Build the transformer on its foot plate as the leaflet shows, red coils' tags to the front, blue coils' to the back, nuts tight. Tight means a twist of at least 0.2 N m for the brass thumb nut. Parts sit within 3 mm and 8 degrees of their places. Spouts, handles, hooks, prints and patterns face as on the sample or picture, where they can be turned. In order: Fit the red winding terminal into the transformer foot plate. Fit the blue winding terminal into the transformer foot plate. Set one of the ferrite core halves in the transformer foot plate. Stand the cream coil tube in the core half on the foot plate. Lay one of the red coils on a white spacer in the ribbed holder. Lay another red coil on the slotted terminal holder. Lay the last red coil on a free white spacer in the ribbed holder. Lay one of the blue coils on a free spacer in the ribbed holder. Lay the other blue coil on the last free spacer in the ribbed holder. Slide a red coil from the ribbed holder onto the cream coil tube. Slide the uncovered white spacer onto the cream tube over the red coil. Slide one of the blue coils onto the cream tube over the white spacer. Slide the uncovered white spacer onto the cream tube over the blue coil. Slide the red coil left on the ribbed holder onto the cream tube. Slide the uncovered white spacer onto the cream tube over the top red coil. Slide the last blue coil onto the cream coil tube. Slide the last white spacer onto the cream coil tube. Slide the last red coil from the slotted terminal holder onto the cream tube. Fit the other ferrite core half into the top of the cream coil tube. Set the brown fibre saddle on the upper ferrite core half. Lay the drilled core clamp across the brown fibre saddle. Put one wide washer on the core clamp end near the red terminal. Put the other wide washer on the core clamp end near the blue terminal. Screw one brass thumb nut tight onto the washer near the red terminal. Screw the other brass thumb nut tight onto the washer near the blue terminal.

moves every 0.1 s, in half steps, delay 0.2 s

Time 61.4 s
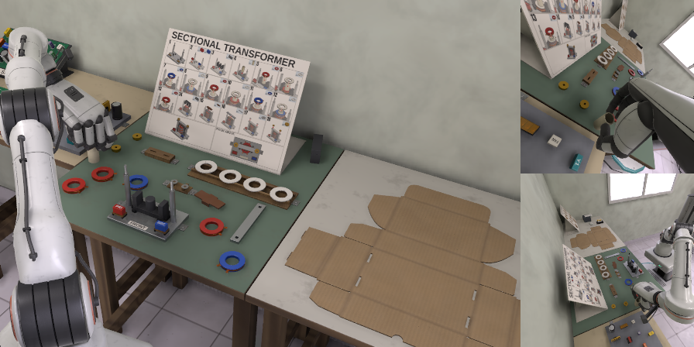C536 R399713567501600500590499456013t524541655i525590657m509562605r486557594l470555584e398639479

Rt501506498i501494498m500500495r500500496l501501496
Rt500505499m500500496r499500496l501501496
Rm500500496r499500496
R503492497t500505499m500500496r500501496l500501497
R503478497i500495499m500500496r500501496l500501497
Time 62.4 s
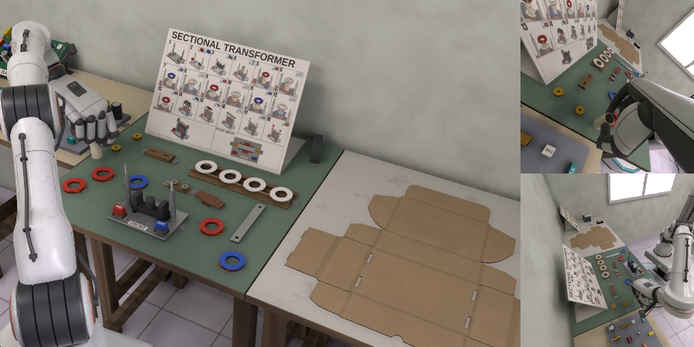C536 R405708564501600500588499452010t524543655i525587656m509562591r486558581l469558574e403632476

R587478448498520499500
R581478441498520499500m500501499r500502499
R573476434498520499500
R564476424499522497500
R553476418499520497500
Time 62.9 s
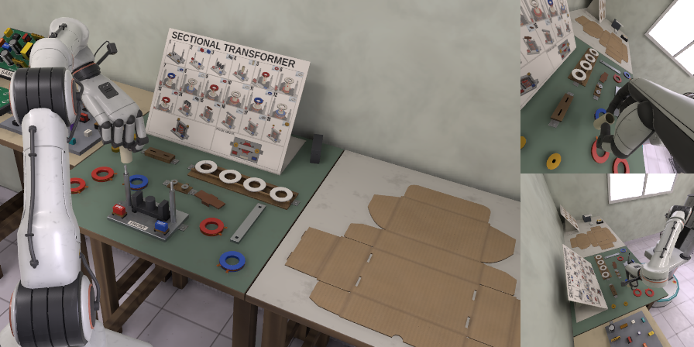C536 R427702550501600500578499437010t524544654i525587656m509563589r486560580l469559572e414619465

R545478412498520499500
R538478408496520499500
R532478407496520499500
R528480412496518499500
R523490425496516499500
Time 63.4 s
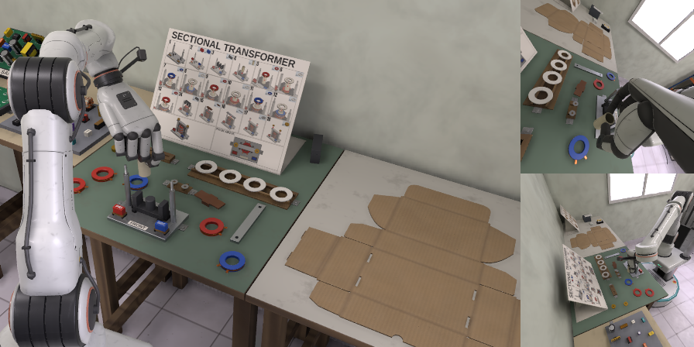C536 R440696527501600500564500424011t524544654i525587656m509564589r486561580l469559572e420607447

R514508452496510499500
R508518475
R504518491497502501500
R501512496
hold
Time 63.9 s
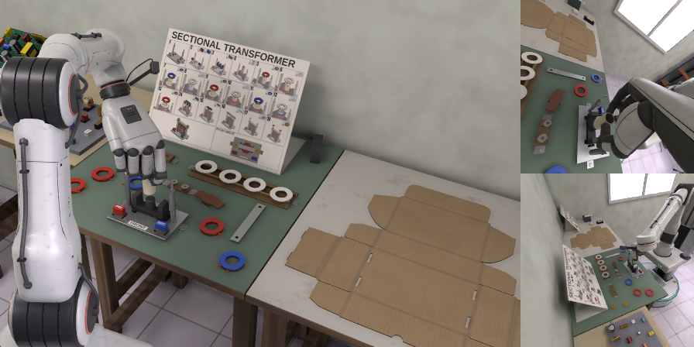C536 R444697513501600500557499418011t524544654i525587656m509564589r486561580l469559572e422604439

R501500498
hold
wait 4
R501502498
R501508496
R501510496501500503500
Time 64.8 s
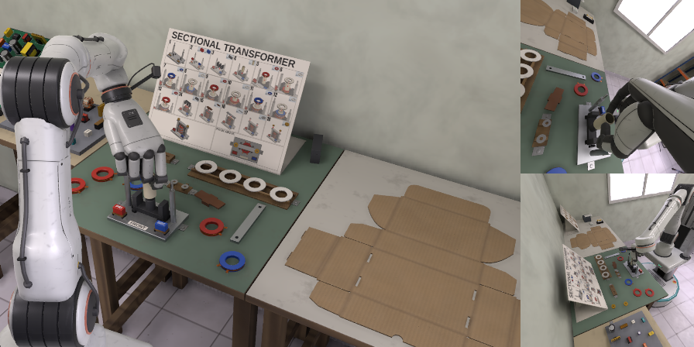C536 R444698513501600499556499417011t524544654i525587656m509564589r486561580l469559572e422604440

R501510498
R503512499
R501520498
R501526498
R501532498
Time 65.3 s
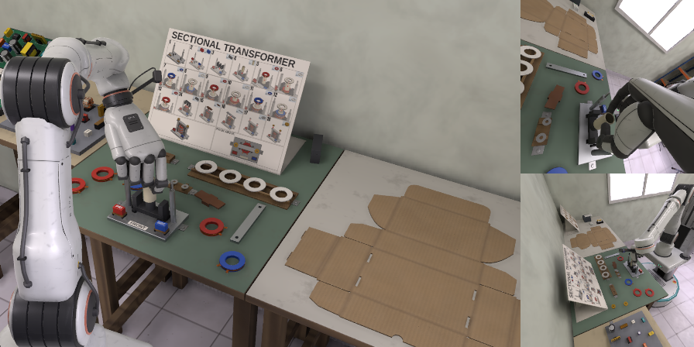C536 R444702513500600499556500417010t524544654i525587656m509564589r486561580l469559572e422604440

R501522498
R500514496
hold
R501500498
hold
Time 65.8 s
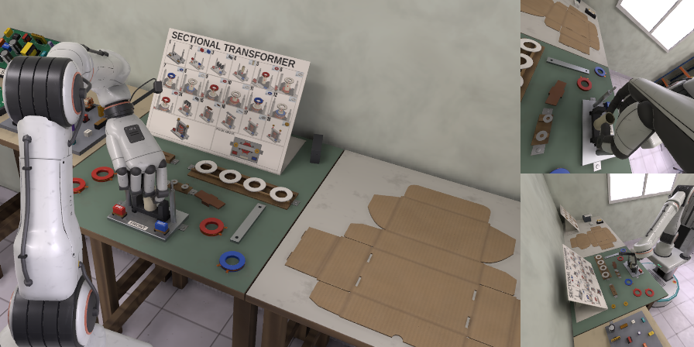C536 R444708512500600499556499417011t524543654i525587656m509564589r486561580l469559572e422605442

hold
Rt500503499i500497499
Rt500501500i500499500
Rt500499500i500501500
Rt500498500i500502500
Rt500498500
Rt500497500i500503500
Rt500496500i500505500m500499506r500500504l501498504
Rt500498500i499505500m500497510r500498505l500498505
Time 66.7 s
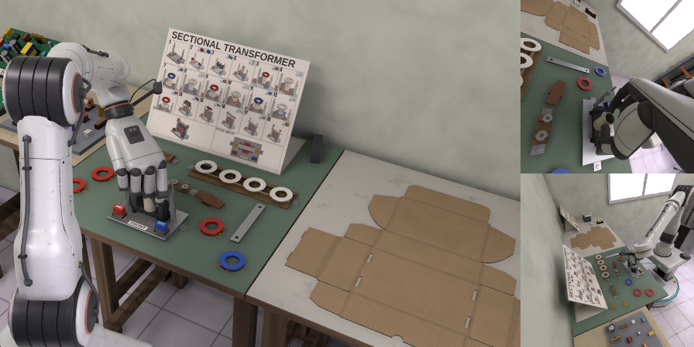C536 R444708513500600499556500417015t524540655i525590657m509564589r486561580l469559572e422605442

Rm500497511r500497510l501498508
Rm500500509l501498506
R501492498m500501507r500500505l500500504
R501480498r500500503l500500502
R501468498r500500503l500500503
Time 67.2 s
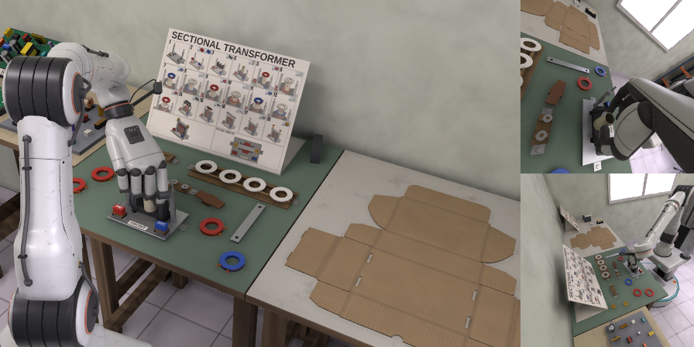C536 R444708512500600499556500417019t524538655i524595657m509561602r486558590l470556581e422605442

R501460498m500500501
R501462498r500499502
R503472499l501500501
R501484498
R501488498
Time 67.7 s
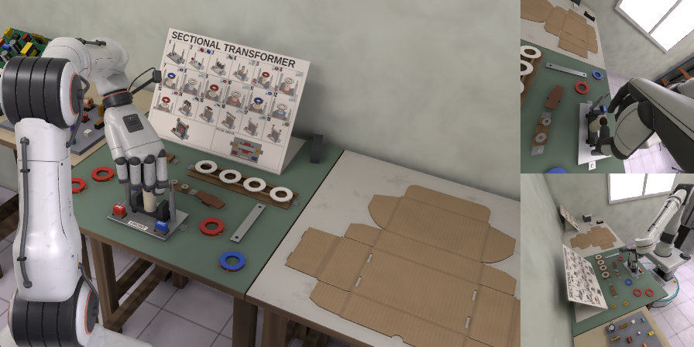C536 R444699512500600500556500417020t524538655i524595657m509562605r486557593l469556584e422604439

hold
hold
hold
hold
R499482504
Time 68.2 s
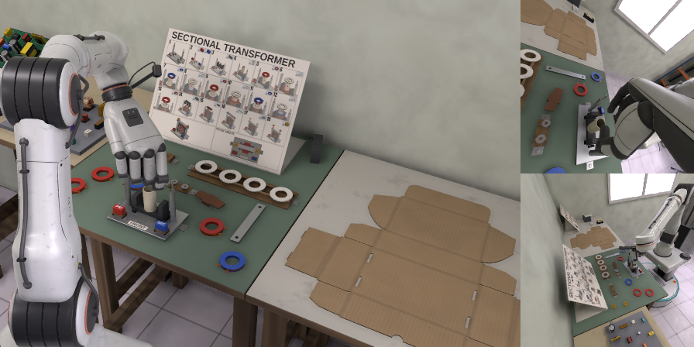C536 R444697512500600499556500417020t524538655i524595657m509562605r486557594l470556584e422604439

R495470513500494500500t500503500i500497500
R483482538498482499500t500505500i500495500
R472502562499472497500i501495500
R462510569499466497500i501494500
R458512563499464497500t500502500
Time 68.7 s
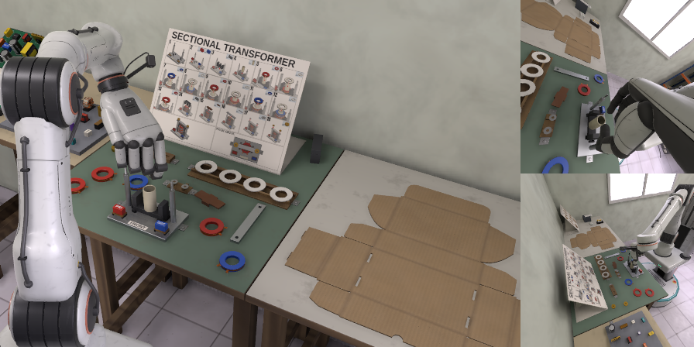C536 R441694521501600498566498425014t524542655i524592657m509562605r486557594l470556585e420606443

R451512548501464498500
R445512532501462498500t500502500
R439510519501462498500t500499500i500498499
R434510509501464498500t500501499i500496498m500500499r500500498l500500499
R434510504503464499500t500499500i500499500m500500501r499500500l500499500
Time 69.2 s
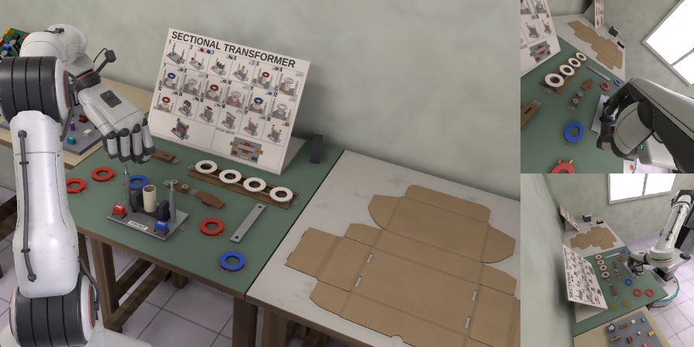C536 R427698533504600496587495451009t524544655i525588657m509562605r486557594l470556585e414609449

R435510502503464499500t500503499i500498499m500500499r500500499l500500499
R435510502501464498500t500502501i500501501m500500501r500500501l500500501
R433510502501464498500i500501500
R435510501503464499500
R435512501501464498500
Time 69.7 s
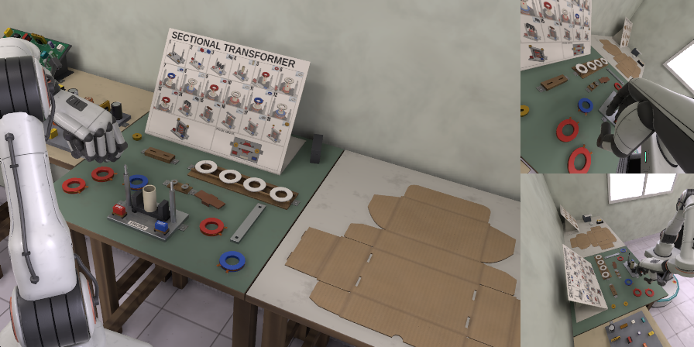C536 R408701535508600499598492484007t524546655i525586657m509561605r486557594l469556585e407608445

R435516502501464498500
R435526501501466498500
R449544499502472501500
R463558501502480501500
R483552500502490501500
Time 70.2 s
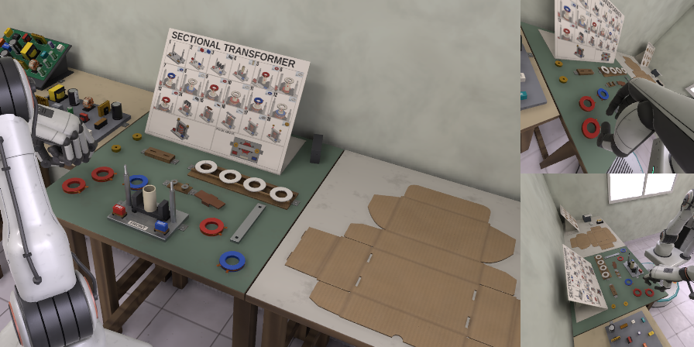C536 R391708536511599502598489516007t524546655i525587656m509561605r486557594l469556585e402608443

R496536499501496503500
R503520499
R503510499
hold
hold
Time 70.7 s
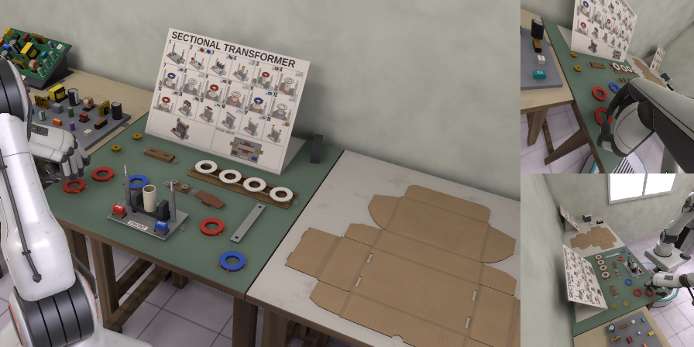C536 R388718536510599503597490521007t524546655i525587656m509561605r486557594l469556585e399609445

hold
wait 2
R501508498500502500500
R501518498498504499500
R501522498
R501520498
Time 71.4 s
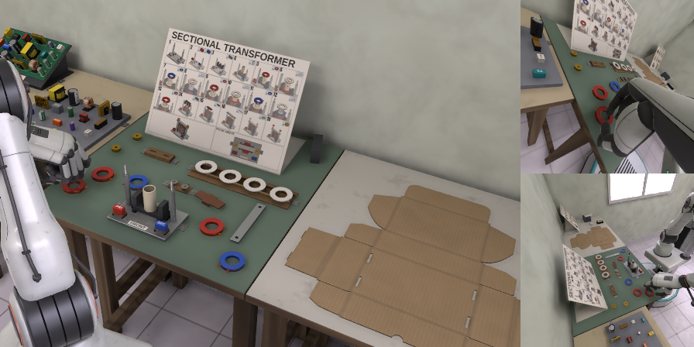C536 R388720536510599502598490519007t524546655i525587656m509561605r486557594l469556585e399610446

R501516498
R501510498
R503506499
hold
hold
Rt500503501i500495500
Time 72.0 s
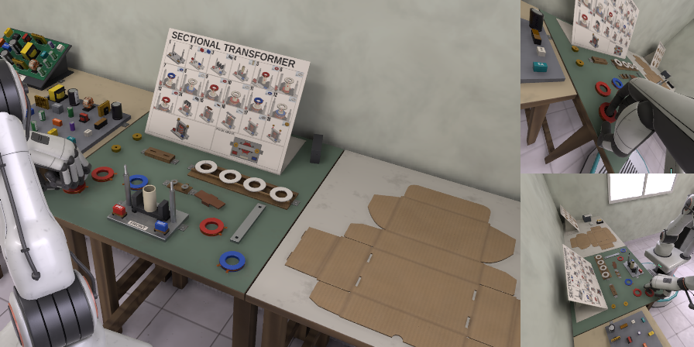C536 R388723536510599502598490519006t524547654i525587656m509561605r486557594l469556585e398611448

hold
Ri500495500
Rt501502501i501495500
Rt501502501i501495500
Rt501502501i501495500
Rt500501499i500497498
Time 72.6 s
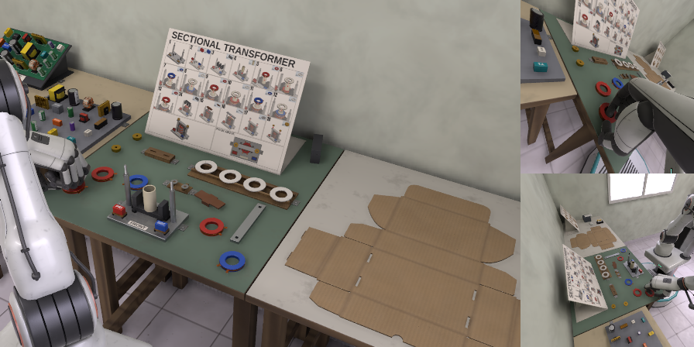C536 R388723536510600502598490519000t524550654i526581657m509561605r486557594l469556585e398611448

Rt501507496i501492495m500501497r500501497l501500497
Rt502514493i502486491m500499495r500500496l501501496
Rt502516493i503485492m500500495r500500496
Rt502517493i503484492m500500495r500500496l501501496
Rm500500495r500500496
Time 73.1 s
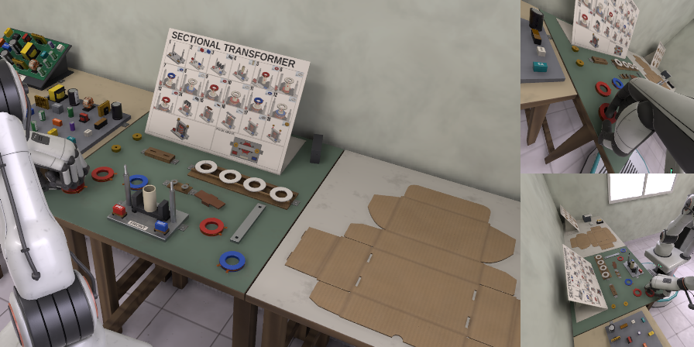C536 R388723536510599502598490519000t524551653i526579656m509561601r486557591l470556582e398611448

Rt503517492m500500496r500500496l501501497
Ri503484491m500500496r500501496l500501497
Rm500500496r500501496l500501497
hold
R501496498m500501496r499501496l500501497
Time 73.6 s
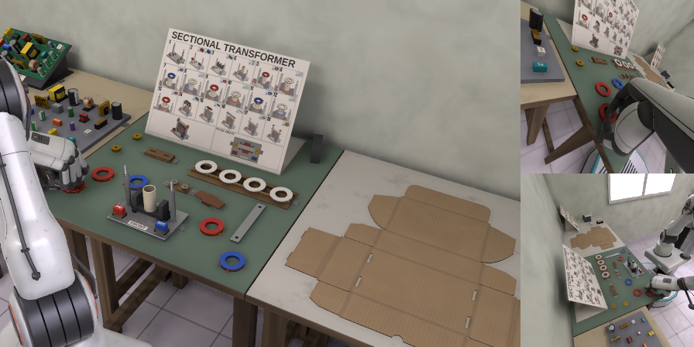C536 R388723536510599502598490519000t524551654i526579657m509562595r486558585l470558577e398611448

R503484499
R510460502500504500500
R521438506500508500500m500502498r500502499l500501499
R544438515502516501500
R574458525500526500500
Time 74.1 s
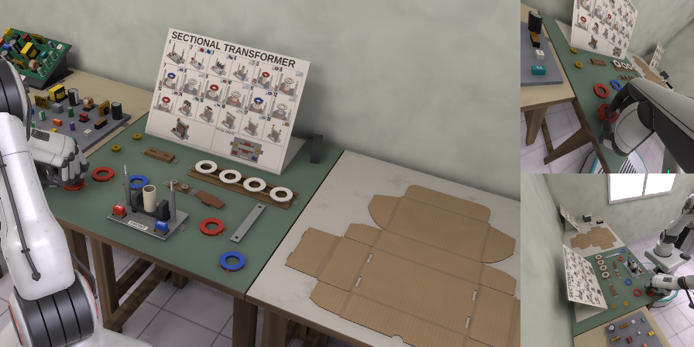C536 R389718536510599502598490517000t524551654i526579657m509563590r486558580l469559573e400610446

R593482532500532500500i503484490r499502499
R598494534500534500500
R598498534501534498500
R599500532501534498500
R599500532501534498500
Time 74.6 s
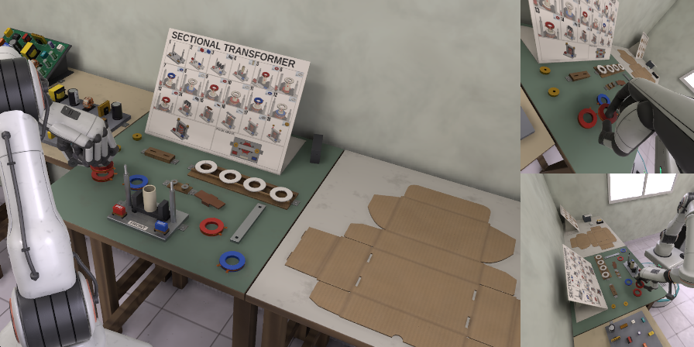C536 R411710544509600499599491491000t524551654i526579657m509564588r485561580l469560573e406612454

R599500532501534498500
R597500533501534498500
R598500534501534498500
R599500532501534498500
R599498532501534498500
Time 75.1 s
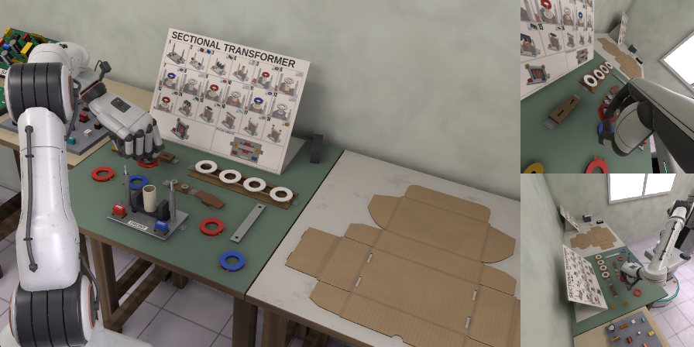C536 R438710553509600496591490459000t524552654i526579657m509564588r485561579l469560573e415621468

R597498531500532500500
R593500532502530501500
R576508525503526499500
R550518515501516498500
R525522508501508498500
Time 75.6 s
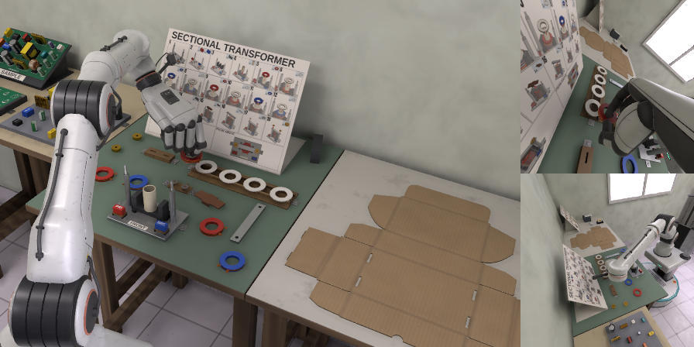C536 R465711562507600493573491433000t524552654i526579657m509564588r485561579l469560573e427639483

R510518502
R503510499
R499502497
hold
hold
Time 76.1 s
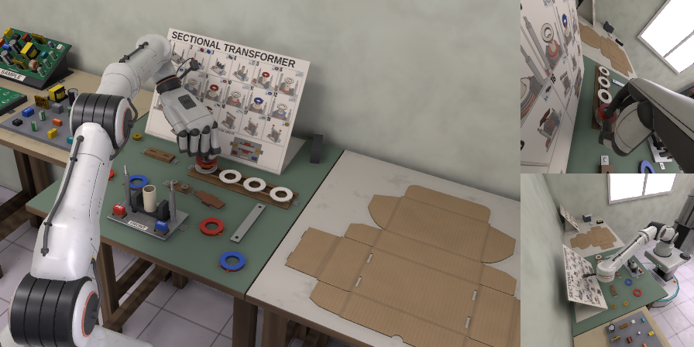C536 R470716563507600493569490428000t524552654i526579657m509564588r485561579l469560573e429643486

hold
hold
R499502497
R499506497
R499508497501500498500
R501506498
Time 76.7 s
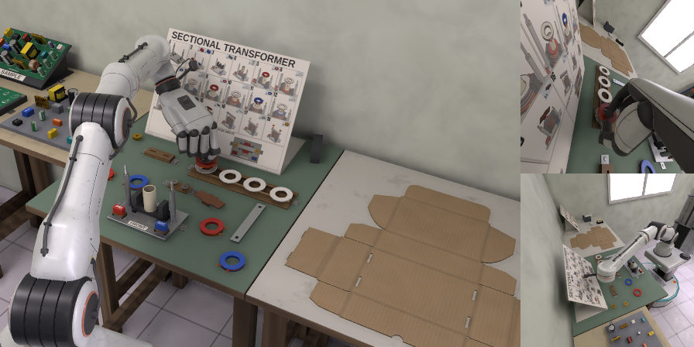C536 R469716563507600493569490428000t524552654i526579657m509564588r485561579l469560573e429643486

R501506498
R501506498
R501504498
hold
hold
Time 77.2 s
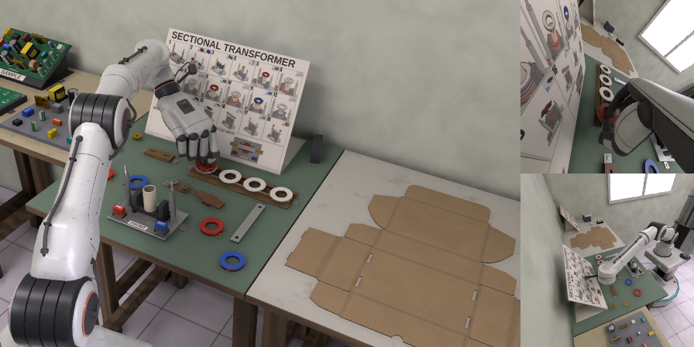C536 R469719564508599493569490428000t524552654i526579657m509564588r485561579l469560573e429644486

hold
Rt502509496i502491495
Rt501500500i500499500
Rt500499500i500501500
Rt500498500i500502500
Rt500497500i500503500
Rt500497500i500503500
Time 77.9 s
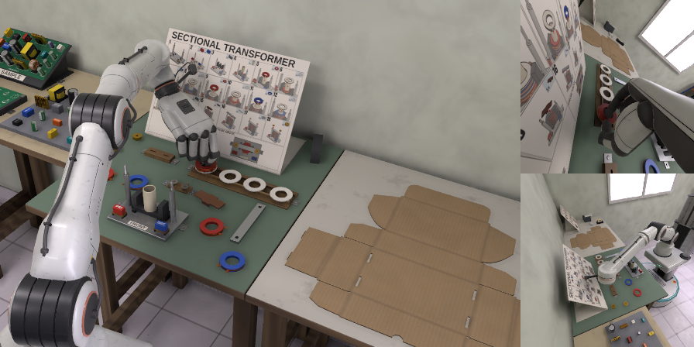C536 R469719564508599493569490428000t524550654i526580657m509564588r485561579l469560573e429643486

Ri499505500m500498506r500497504l501497503
Rm500497510r501496505l500498504
Rm500498512r500497509l501497508
Rm499500509r500499505l501499504
R501492496m500500503r500500503
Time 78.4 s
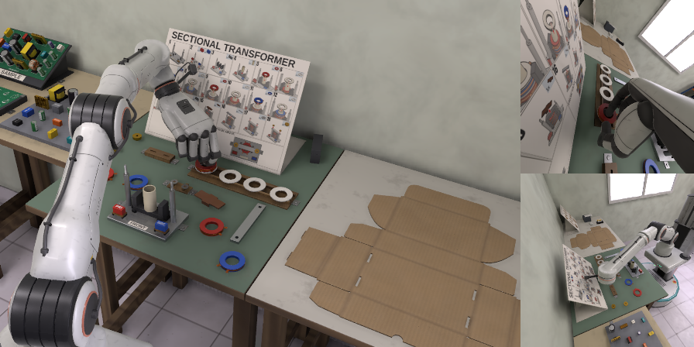C536 R469719564508599493569490428005t524547654i525585657m509561598r486557585l469557577e429644486

R501482496m500500503r500500503l500500502
R501476498m500500503
R501478498r500500503l500500502
R501484498r500500503l501500502
R499488497m500500501r500500503l501500502
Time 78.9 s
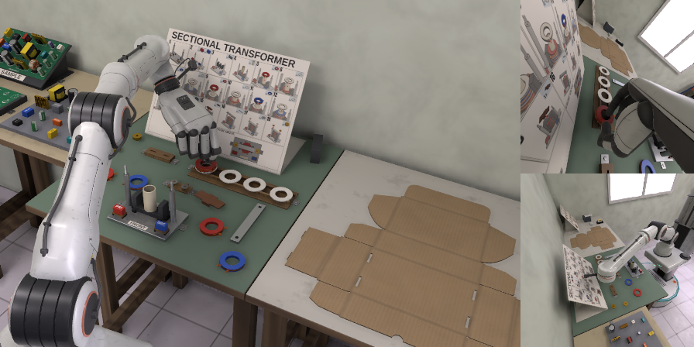C536 R469715564508599494569490428005t524547654i525586657m509561604r486557591l469556582e429643485

hold
R501496496l500499502
hold
hold
Rl501500500
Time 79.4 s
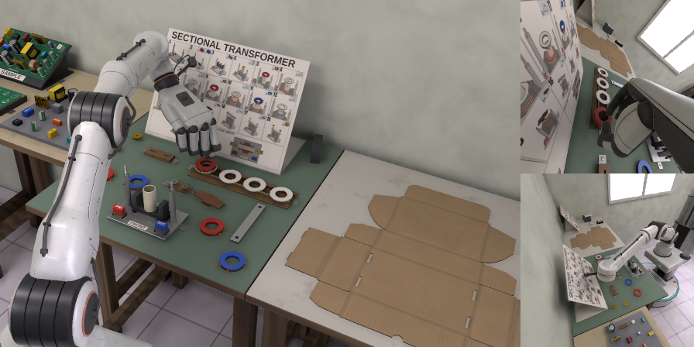C536 R469713563508599493569490428005t524547654i525586657m509561605r486557594l469555585e429642485

R499490497500498500500
R494476498500494500500
R481472493500486500500t500499500i499501499
R466484487500476500500
R453496484500468500500i500501500
R446500483500464500500
